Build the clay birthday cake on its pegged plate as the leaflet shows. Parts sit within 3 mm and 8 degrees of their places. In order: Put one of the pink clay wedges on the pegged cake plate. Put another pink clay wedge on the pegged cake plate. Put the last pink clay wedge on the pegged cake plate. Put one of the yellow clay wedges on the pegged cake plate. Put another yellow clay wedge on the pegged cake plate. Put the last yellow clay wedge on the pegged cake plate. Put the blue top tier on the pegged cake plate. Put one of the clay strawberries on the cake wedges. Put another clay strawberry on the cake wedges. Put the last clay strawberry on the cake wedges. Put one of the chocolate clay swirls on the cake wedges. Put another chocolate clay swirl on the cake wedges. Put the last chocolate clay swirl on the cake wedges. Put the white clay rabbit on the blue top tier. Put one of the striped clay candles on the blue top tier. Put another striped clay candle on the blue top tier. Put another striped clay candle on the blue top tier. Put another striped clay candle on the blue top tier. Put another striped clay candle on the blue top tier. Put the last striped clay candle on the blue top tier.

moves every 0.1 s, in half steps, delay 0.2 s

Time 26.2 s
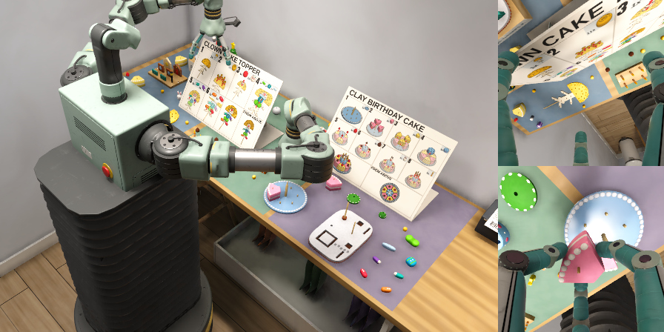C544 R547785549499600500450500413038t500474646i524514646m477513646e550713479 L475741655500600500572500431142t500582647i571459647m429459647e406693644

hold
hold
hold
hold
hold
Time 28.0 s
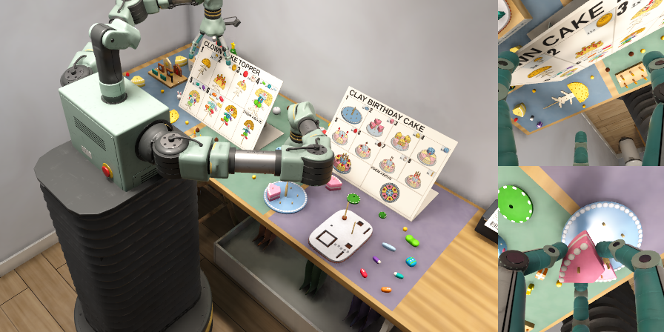C544 R549790548500600500450500413038t500474646i524514646m477513646e550717479 L475741655500600500572500431142t500582647i571459647m429459647e406693644

R498548499501498498500
R498542499
R498534499
R498526499
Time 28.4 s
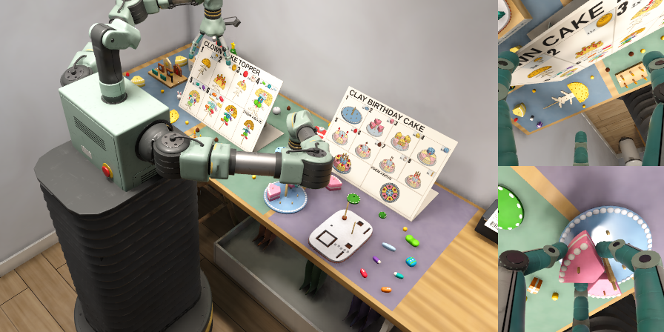C544 R549798548501600499451500413038t500474646i524514646m477513646e550721480 L475741655500600500572500431142t500582647i571459647m429459647e406693644

R498518499
R498510499
hold
R498500499
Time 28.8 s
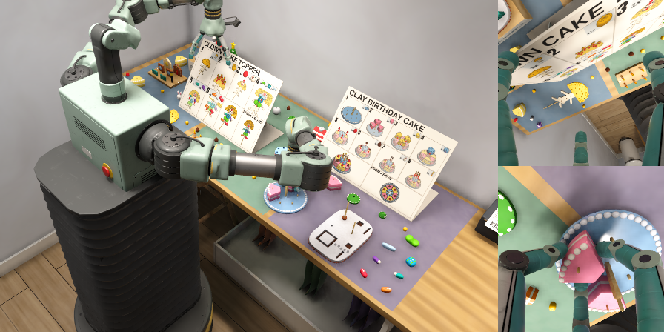C544 R549803549501600500452500412038t500474646i524514646m477513646e550723481 L475741655500600500572500431142t500582647i571459647m429459647e406693644

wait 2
Rt500503499i496497499m503497499
Rt500499500i499500500m501500500
Rt500498500i501501500m499501500
Rt500498500i502501500m498502500
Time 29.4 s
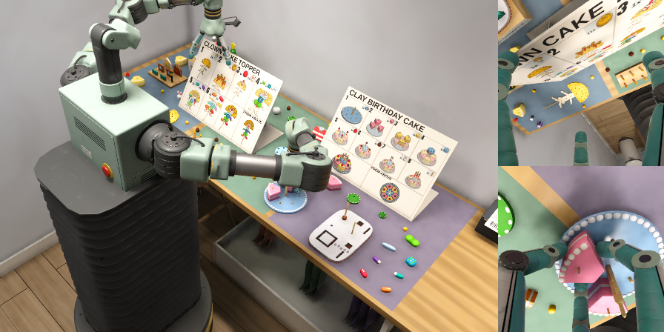C544 R549803549501600500452500412038t500474646i524514647m477513646e550723481 L475741655500600500572500431142t500582647i571459647m429459647e406693644

Rt500497500i503502500m497502500
Rt500494500i505503500m495503500
hold
Rt500496500
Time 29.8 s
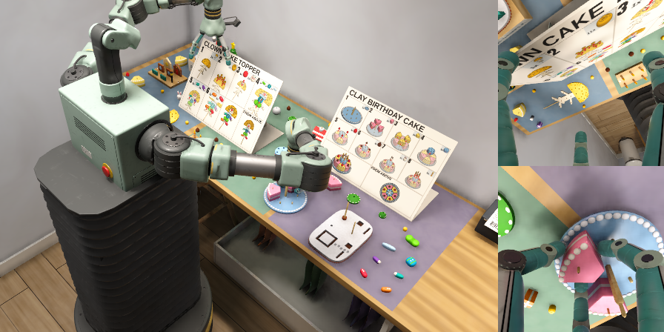C544 R549803549501600500452500413047t500469646i528516647m473516646e550723481 L475741655500600500572500431142t500582647i571459647m429459647e406693644

Rm498501500
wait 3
R498482499
R498462499e501478503
R496432499e502460501
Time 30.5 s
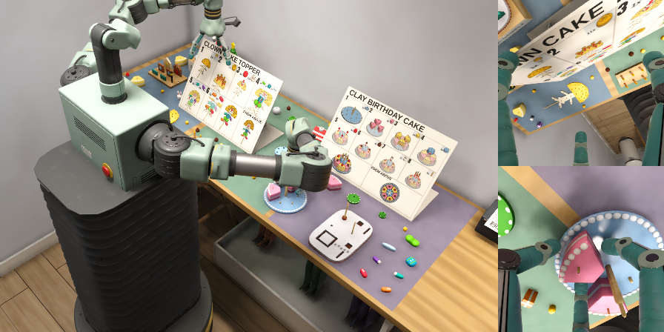C544 R549803549501600500452500413054t500465646i530518647m470518646e550723481 L475741655500600500572500431142t500582647i571459647m429459647e406693644

R498410499500496500500
R514402502500476500500
R532408504499450502500
R554434509497424501500
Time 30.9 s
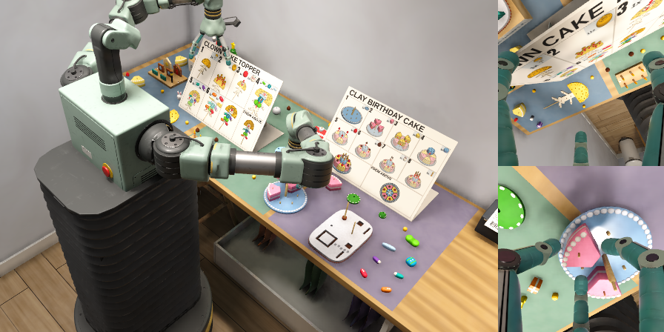C544 R549792549501600500453501411054t500465646i530518647m470518646e550716480 L475741655500600500572500431142t500582647i571459647m429459647e406693644

R566462511497406501500
R572486513498396499500
R572500513500390500500
R570506512500388500500
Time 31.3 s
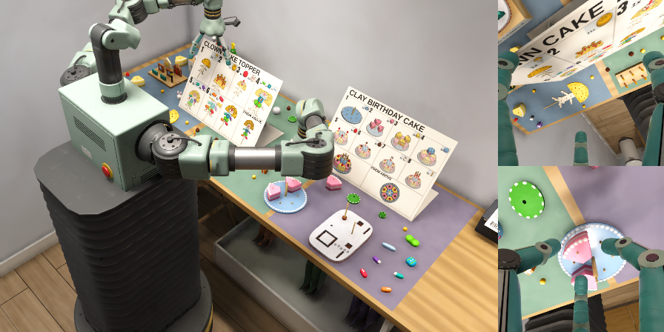C544 R558785550500600499493499400054t500465646i530518647m470518646e550711482 L475741655500600500572500431142t500582647i571459647m429459647e406693644

R568508512500388500500
R568510510500388500500
R568512510500388500500
R570516511501390498500
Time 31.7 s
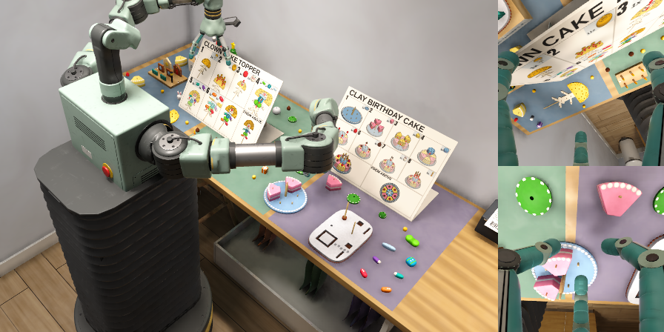C544 R569786552500600499548499412054t500465646i530518647m470518646e550710486 L475741655500600500572500431142t500582647i571459647m429459647e406693644

R572518511501392498500
R570516512501406498500
R562514510500422500500
R542508506500450500500
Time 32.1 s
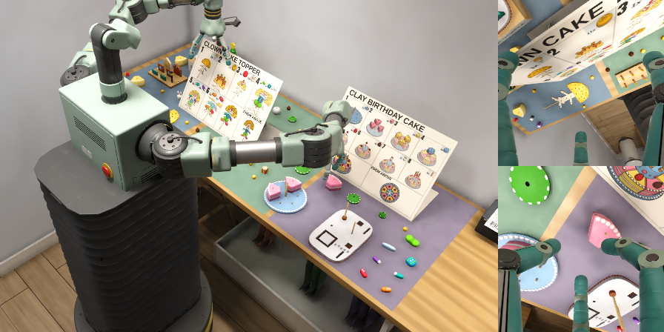C544 R580789554500600500587500450054t500465646i530518647m470518646e549711492 L475741655500600500572500431142t500582647i571459647m429459647e406693644

hold
R508498501501488498500
hold
hold
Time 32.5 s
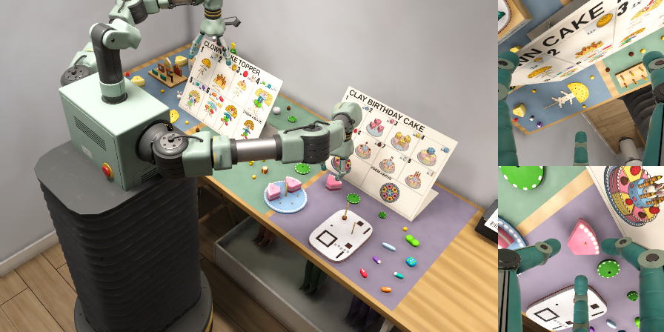C544 R585791555500600500595500470054t500465646i530518647m470518646e549713496 L475741655500600500572500431142t500582647i571459647m429459647e405693644

hold
R497512497
R498526493500502500500
R499544491
R501556492
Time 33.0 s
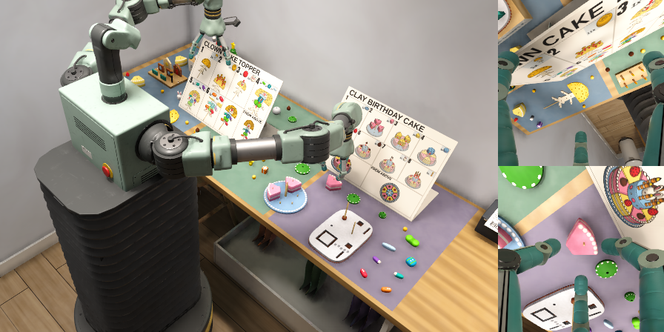C544 R585791555501600500596499471054t500465646i530518647m470518646e549714496 L475741655500600500572500431142t500582647i571459647m429459647e405693644

R499558496
R499556497
R496546499
R496536499
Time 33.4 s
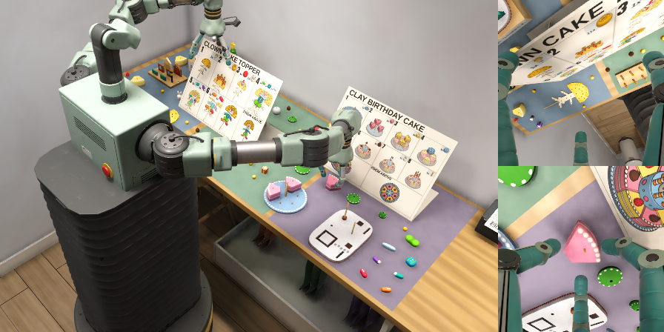C544 R586799554500600500595500470054t500465646i530518647m470518646e549719497 L475741655500600500572500431142t500582647i571459647m429459647e406693644

R496522499
hold
R498502499
hold
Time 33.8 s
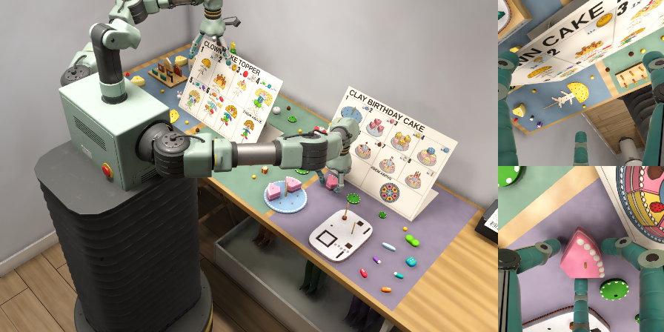C544 R586805554500600500595500470054t500465646i530518647m470518646e549722498 L475741655500600500572500431142t500582647i571459647m429459647e406693644

hold
hold
Rt500505500i495497500m504498500
hold
Rt500505500i495497500m504498500
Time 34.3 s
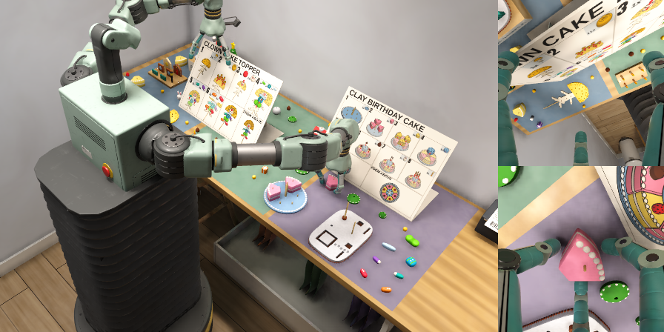C544 R586806554500600500595500470052t500466646i529517647m470517646e549722498 L475741655500600500572500431142t500582647i571459647m429459647e406693644

Rt500505500i495497500m504498500
Rt500505500i495497500m504498500
Rt500505500i495497500m504497500
Rt500501500i498499499m500499500
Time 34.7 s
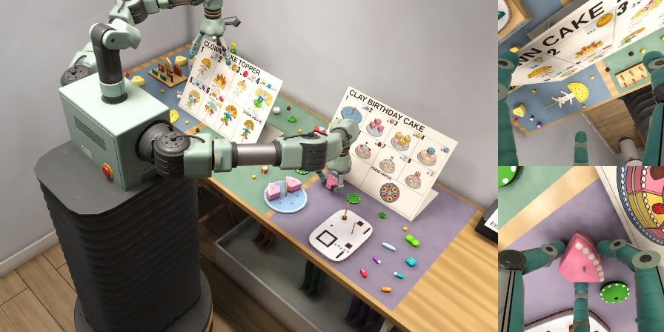C544 R586806554500600500595500470040t500473647i524514647m475515646e549722498 L475741655500600500572500431142t500582647i571459647m429459647e406693644

Rt500504498i494496497m505497498
Rt500508497i489493495m510494496
Rt500510496i487492494m513493495
hold
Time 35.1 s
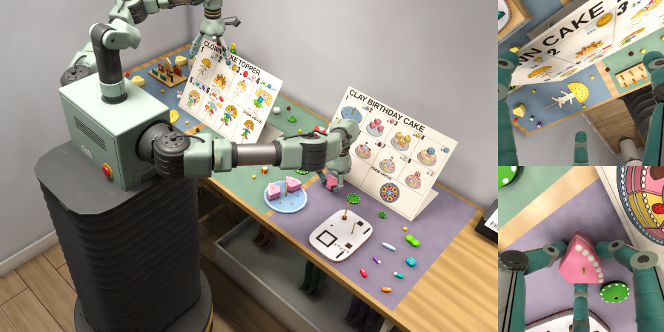C544 R586806554500600500595500470037t500474646i522513647m476514646e549722498 L475741655500600500572500431142t500582647i571459647m429459647e406693644

Rt500508497i490494496m510495496
Rt500506498i492495497m508496497
R496488499
R496474499
R495452496500508500500
R489428494500518500500
R475416486500540500500
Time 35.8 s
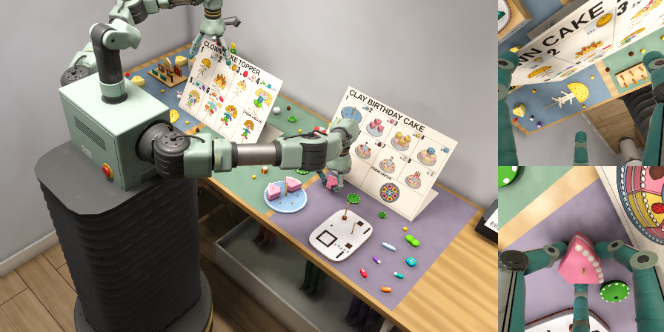C544 R586804554500600500595500470037t500474646i522513647m476514646e549721497 L475741655500600500572500431142t500582647i571459647m429459647e406693644

R456420473500564500500
R439434461500584500500
R429450453500596500500
R425462452499602502500
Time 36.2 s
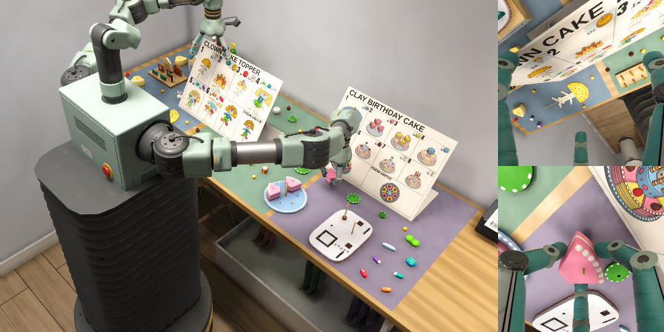C544 R582794552500600500587500451037t500474646i522513647m476514646e550713490 L475741655500600500572500431142t500582647i571459647m429459647e405693644

R427470453500604500500t500508497i490494496m510494496
R426476455499606502500t500509496i488493495m511494495
R426480455500606500500m512493495
R425484454500606500500t500509497
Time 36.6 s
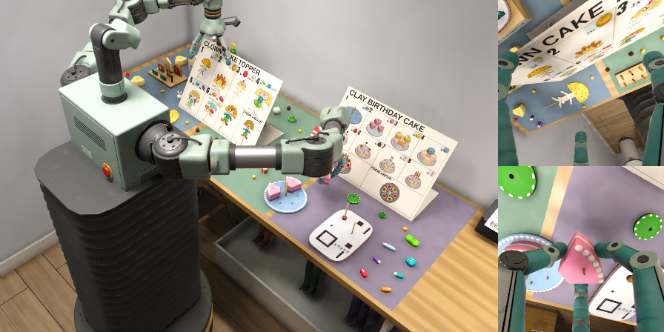C544 R572788545500600500552500415037t500474646i522513647m476514646e549711479 L475741655500600500572500431142t500582647i571459647m429459647e406693644

R423486452500606500500
R421486451500604500500
R421488451500598500500e490506446
R425488454500586500500e490500454
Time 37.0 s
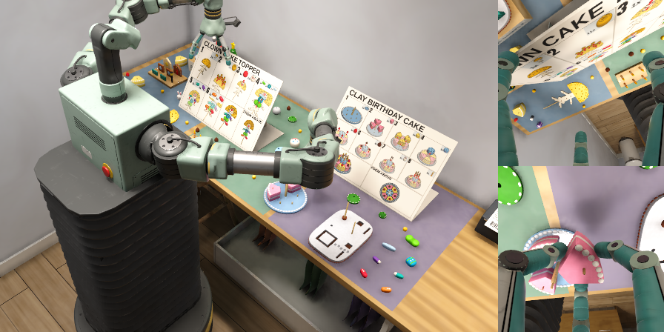C544 R561786538500600500501500400037t500474646i522513646m477514646e548712469 L475741655500600500572500431142t500582647i571459647m429459647e406693644

R433490459500570500500e490500459
R449490469499550502500
R467494479499530502500t500508497i490494495m510495496
R484494491t500506498i492495497m508496497
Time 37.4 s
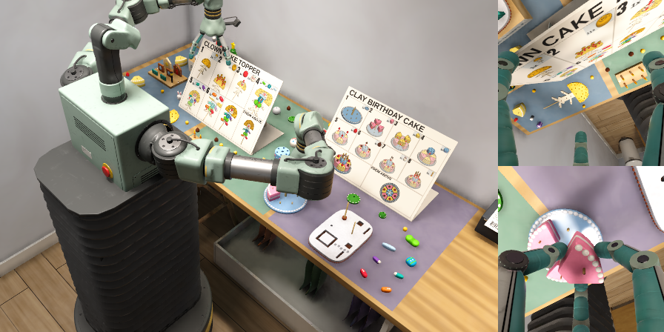C544 R551785531501600500458500409037t500474646i522513646m477514646e547712461 L475741655500600500572500431142t500582647i571459647m429459647e406694644

hold
hold
hold
hold
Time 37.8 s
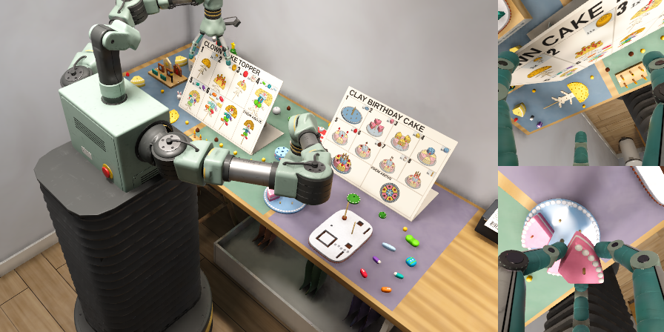C544 R548784530500600500450500413037t500474646i523513647m477514646e546712460 L475741655500600500572500431142t500582647i571459647m429459647e406694644

R500508500
R503522499
R503538499
R503548499
R500554500
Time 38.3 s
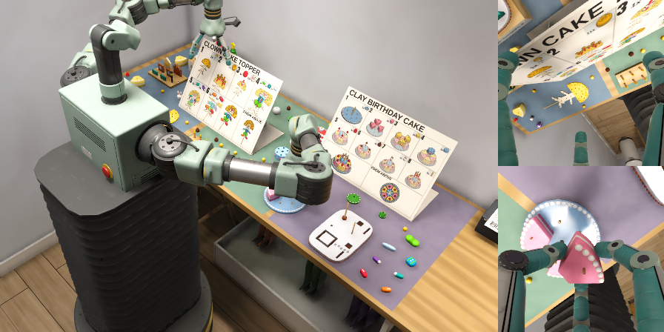C544 R549787530500600500450500413037t500474646i523513647m477514646e546713460 L475741655500600500572500431142t500582647i571459647m429459647e406694644

R498556499501502498500
R498554499
R496548499
R498540499
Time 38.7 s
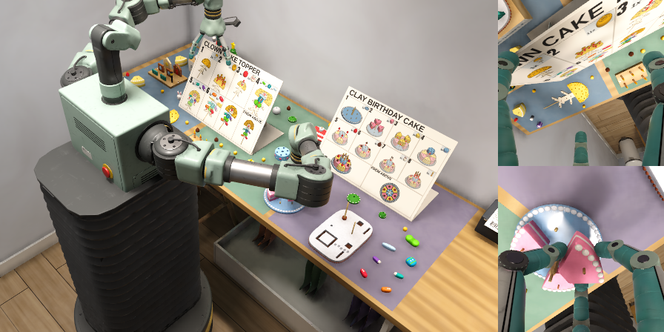C544 R549796530500600500450500414037t500474646i523513647m477514646e547717462 L475741655500600500572500431142t500582647i571459647m429459647e406694644

R498534499
R498526499
R498520499
hold
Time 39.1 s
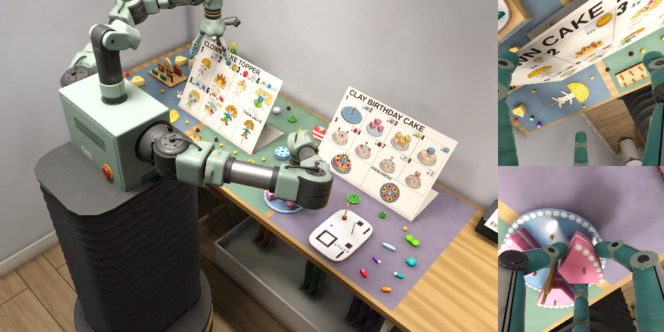C544 R549802530500600500449500414037t500474646i523513647m477514646e547720463 L475741655500600500572500431142t500582647i571459647m429459647e406694644

hold
Ri491495497m507495497
hold
hold
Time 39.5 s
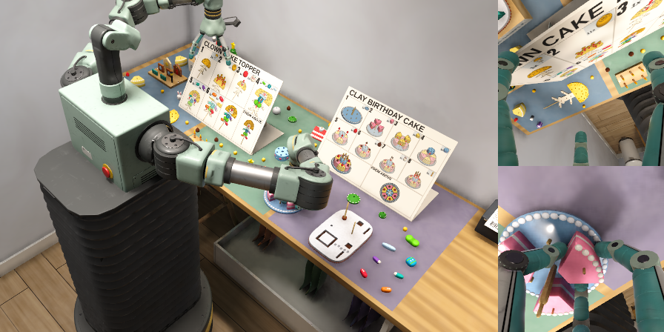C544 R549803529500600500449500414037t500474646i523513647m477514646e547721463 L475741655500600500572500431142t500582647i571459647m429459647e406694644

Rt500503499i496498499m504497499
Rt500501500i501500500m501500500
Rt500499500i501501500m499501500
Rt500497500i502501500m498502500
Rt500496500i503502500m497502500
Rt500494500i506503500m495503500
Rt500495500m496502500
